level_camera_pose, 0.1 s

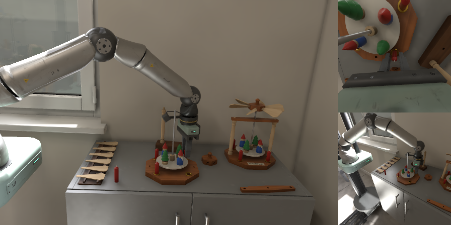R 88 441 952, 0 100 0, -29 0 96, 23. Camera 492, 1 29 96, 100 -5 0
R522610488500600500471500596023

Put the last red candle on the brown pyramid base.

R522602488
